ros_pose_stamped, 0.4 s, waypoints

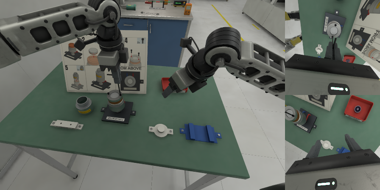R 412 -195 181, 40 15 -91, 37 -93 1, 78. L 484 -4 200, 0 -1 -100, 95 -33 0, 3. Base. Head -12 47. Camera 118 -16 499, 67 -14 -73, -21 -98 0
right_pose: {position: {x: 0.4123, y: -0.1947, z: 0.1812}, orientation: {x: -0.959, y: -0.184, z: -0.214, w: 0.037}}
right_gripper: {position: 0.0776}
left_pose: {position: {x: 0.4843, y: -0.0040, z: 0.1999}, orientation: {x: 0.814, y: 0.580, z: -0.004, w: 0.004}}
left_gripper: {position: 0.0034}
base: {forward: 0.0000, left: 0.0000, turn_left: 0.000}
head: {pan: -0.208, tilt: 0.820}

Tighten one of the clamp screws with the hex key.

right_pose: {position: {x: 0.4124, y: -0.1946, z: 0.1814}, orientation: {x: -0.959, y: -0.184, z: -0.214, w: 0.037}}
left_pose: {position: {x: 0.4840, y: -0.0039, z: 0.1940}, orientation: {x: 0.780, y: 0.625, z: -0.004, w: 0.004}}
left_gripper: {position: 0.0000}
base: {forward: -0.0001, left: 0.0000, turn_left: 0.000}
